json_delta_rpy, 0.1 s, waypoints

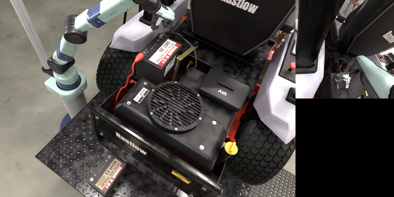R 545 221 1349, 2 3 -100, 56 83 4, 15, tips 17 24 106, 18 66 107, 6 44 74, -9 40 66, -22 39 59. Camera 859 -480 1929, -23 50 -83, 84 54 9

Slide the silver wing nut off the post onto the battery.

{"arm": {"position": {"x": 2.8, "y": 3.0, "z": -0.9}, "rotation": {"roll": 0.5, "pitch": -0.5, "yaw": 3.7}, "grip": 0.03, "thumb": {"thumb_x": 0.5, "thumb_y": 6.4, "thumb_z": -1.5}, "index": {"index_x": 1.0, "index_y": -6.0, "index_z": -2.0}, "middle": {"middle_x": 0.2, "middle_y": -0.1, "middle_z": -0.8}, "ring": {"ring_x": 0.0, "ring_y": -0.2, "ring_z": -0.5}, "little": {"little_x": 0.4, "little_y": -0.8, "little_z": -0.7}}}
